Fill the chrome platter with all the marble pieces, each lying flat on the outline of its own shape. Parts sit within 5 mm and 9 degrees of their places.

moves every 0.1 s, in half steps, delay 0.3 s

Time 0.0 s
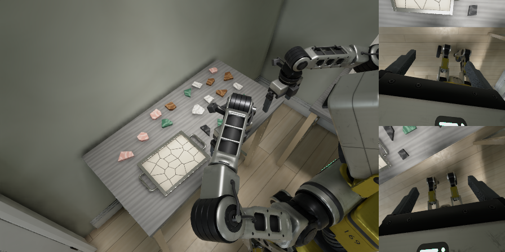C554 R584676402500600500584500554110e655633414 L532673351500600500584500554110e513621281

hold
R500502500 L500502500
Re501496502 Le498494501
Re501488504 Le496486501
Re502482506 Le492478502
Re501480508 Le492476502
Re501478508 Le492474502
Re501478508 Le490472503
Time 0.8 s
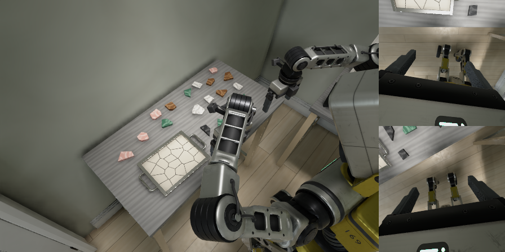C554 R584677401500600500584500554110e655632415 L532673351500600500584500554110e513620281

Re501478508 Le493472504
R500500500e500482506 L500500500e493476504
Re499486504 Le495482504
R500498500 L500498500
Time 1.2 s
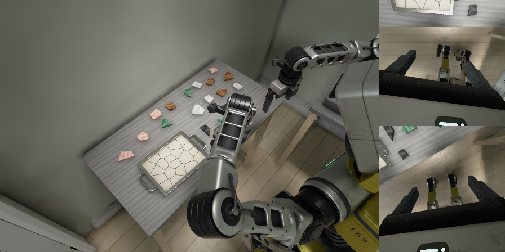C554 R584677402500600500584500554110e655627416 L532673351500600500584500554110e511614282

hold
hold
B500500502
B500500509
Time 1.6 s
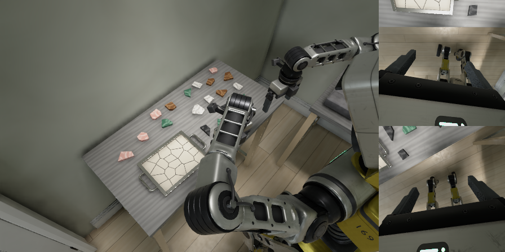C554 R584677402500600500584500554110e655624417 L532673351500600500584500554110e510610282

B500500520
L499500498 B500500533
R497500499 B500500544
B500500553
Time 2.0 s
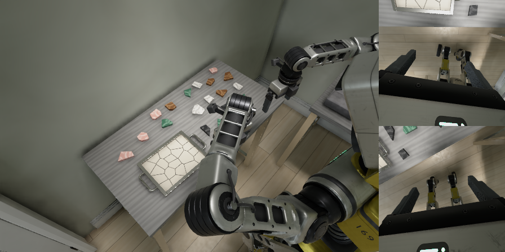C554 R584676401500600500584500555110e654624417 L532673350500600500584500555110e510610281

L499500498 B500500561
B500500569
R499500498 B500500574
B500500578
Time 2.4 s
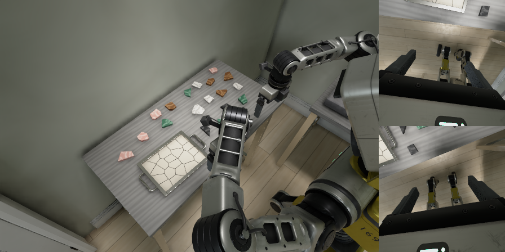C554 R573676396500600500576500565110e640624420 L527673338500600500576500565110e515610267

B500500580
B500500580
B500500578
B500500575
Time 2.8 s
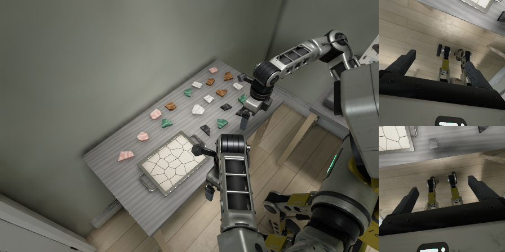C554 R555677382500600500561500579110e616624421 L523673317500600500561500579110e526610245

B500500570
B500500564
B500500555
B500500546
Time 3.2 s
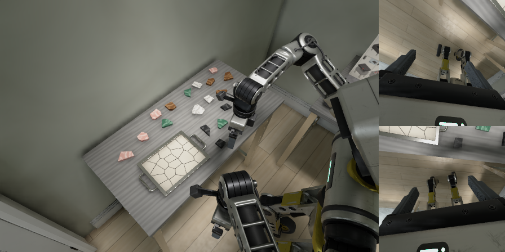C554 R540677364500600500541500591110e590624416 L524673293500600500541500591110e543610224

R501500502 B500500535
B500500524
L499500503 B500500512
R501500502 B505500504
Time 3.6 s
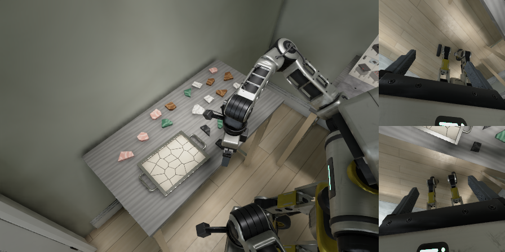C554 R532677349500600500525500597110e573624409 L528673277499600500525500597110e559610212

B516500500
B531500499
B545500499
B555500500
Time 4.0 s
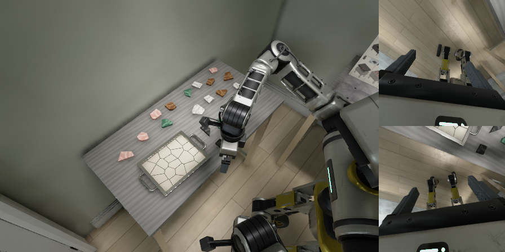C554 R530676345500600500520500598110e568624407 L529673272499600500520500598110e563610209

B558500500
B556500500
B549500500
B537500500
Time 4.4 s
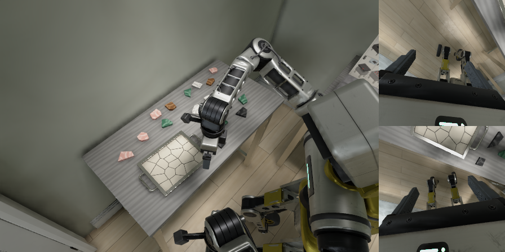C554 R513676349500600500520500598110e551624410 L512673276499600500521500598110e546610213

B522500500
B507500497
B499500486
B498500468
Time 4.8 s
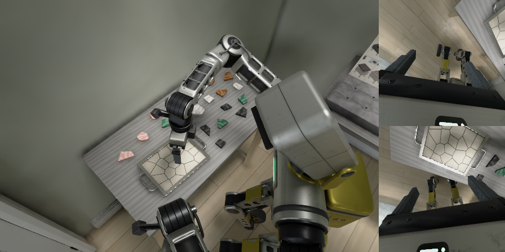C554 R492677354500600500521500598110e530624415 L491674281500600500521500598110e525610217

R501500504 L499500503 B499500451
B500500440
B501500437
L503498501 B501500441
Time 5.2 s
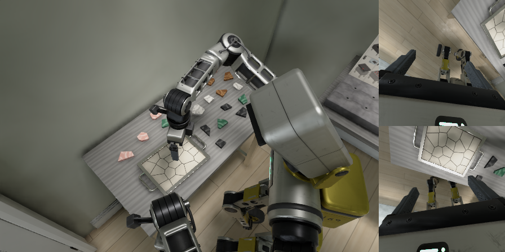C554 R492676358500600500525500597110e533624417 L489673285499600500525500597110e519610220

B500500453
L500500500 B500500470
hold
R497500497 L499502496
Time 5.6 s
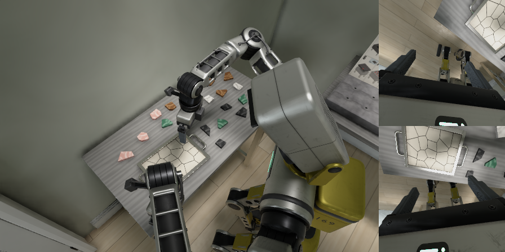C554 R501677374500600500541500591110e552624425 L484673303500600500542500591110e503610233

hold
hold
hold
hold
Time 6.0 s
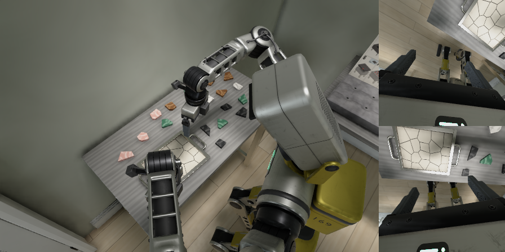C554 R504677378500600500546500589110e558624427 L484673308500600500546500589110e499610238

hold
R511512520500486500468
R519528540500474500500
R526556553500466500500 L501500502499500498500
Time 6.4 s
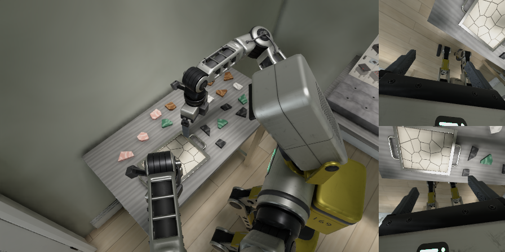C554 R504677378500600500546500589110e557624426 L484673308500600500546500589110e499610238

R526580555500462500500
R525596551500460500500
R524598547500460500500e533548531
R523600543500460500500e529544524
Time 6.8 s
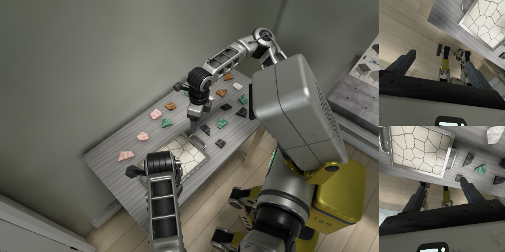C554 R508685386500600500528500596078e562629432 L484673308500600500546500589110e499610238

R523600543500460500500
R523600543500460500500
R521598546500460500500
R522588548500460500500
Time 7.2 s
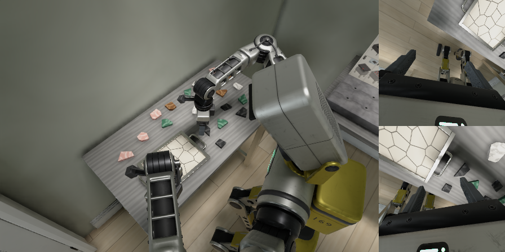C554 R513706396500600500499500600078e569640439 L484673308500600500546500589110e498610238

R524576549501462502500
R524554547501466502500e533518510
R521530539502470499500e528506508
R512512523502482499500e516502505
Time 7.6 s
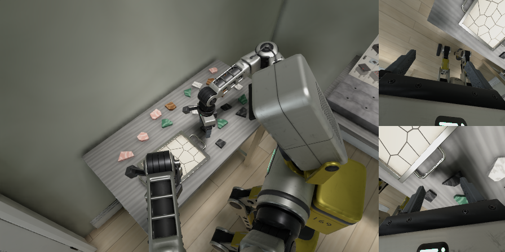C554 R518726406500600499470501595078e576650443 L484673308500600500546500589110e498610238

Re507502502
hold
hold
R498516501500500500500
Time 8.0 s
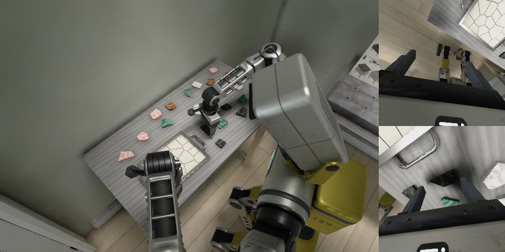C554 R522732412500600500453500588078e582653445 L484673308500600500546500589110e498610238

R498530501
R498532501
R498524501
R500514500
R500506500500500500460
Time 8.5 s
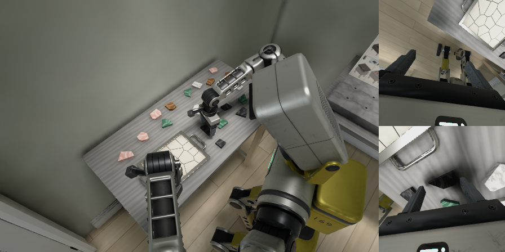C554 R521735412500600500453500588078e581654444 L484673308500600500546500589110e498610238

R500500500500500500460
R500500500500500500460
R500500500500500500490
R500496500500500500490
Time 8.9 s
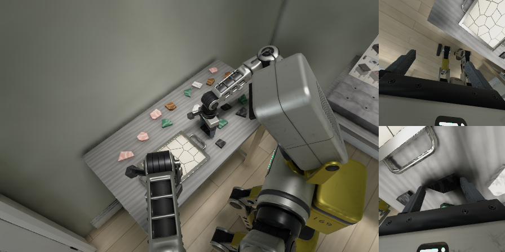C554 R521739413500600500453500589078e580656444 L484673308500600500546500589110e498610238

R500476500500500500490
R497454497500496500500
R486448475500476500500e486472496 Le502500499
R473456450500454500500e458474486
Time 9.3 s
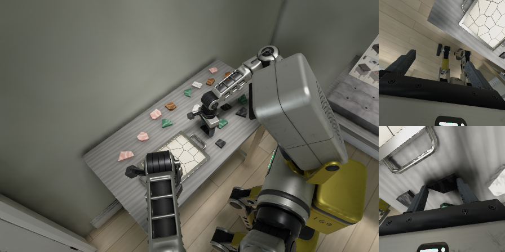C554 R521738413500600500453500588064e580656444 L484673308500600500546500589110e498610238

R461470424500440500500
R451482409500434500500
R446492400500434500500 L500498500501500502500
R446498398500434500500
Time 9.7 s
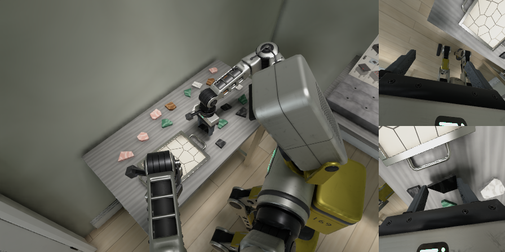C554 R517728406500600500435500576064e577651443 L484674308500600500546500589110e499610238

R446500398498434501500e411504439
R446500400498434501500e417498432
R444500400498434501500
R447502402500434500500
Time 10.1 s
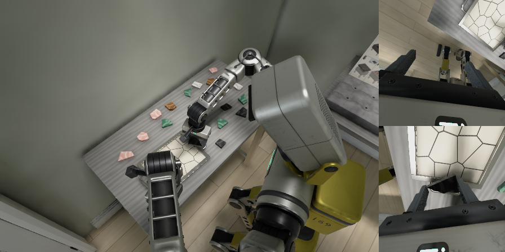C554 R506727385500600500407500536064e558651434 L484673308500600500546500589110e499610238

R450504405501436502500
R456510416501438502500
R464514434499444503500
R475516456498452501500
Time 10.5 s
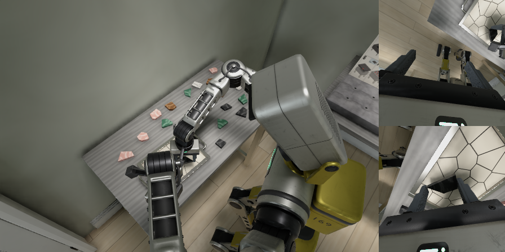C554 R494727364501600500401501488064e541653419 L484673308500600500546500589110e499610238

R486512477500470500500
hold
hold
hold
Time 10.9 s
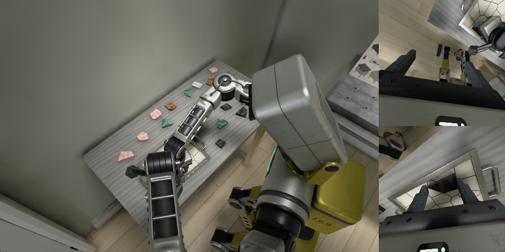C554 R487730351500600500412500452064e532657405 L484673308500600500546500589110e499610238

hold
R500504500e500496500
R502510499498500501500e500498500
R502516499
R500520500
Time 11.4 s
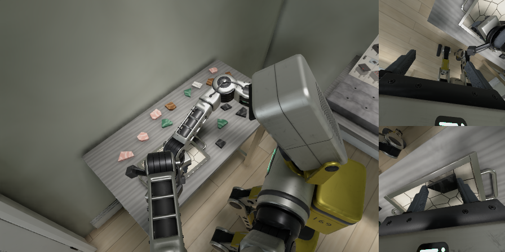C554 R487730351500600500413500450064e532657404 L484673308500600500546500589110e499610238

R500520500
R500514500
R500508500
hold
